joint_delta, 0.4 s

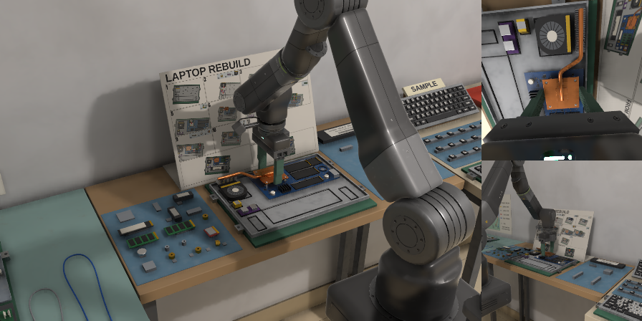R joints -11 46 88 1 47 -81, 562 33 39, -1 1 -100, 100 1 -1, 67. Torso joints 433. Base. Camera -507 653 835, 76 -38 -52, -45 -89 -1

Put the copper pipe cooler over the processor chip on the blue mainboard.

R500506501501492499490 B500500500
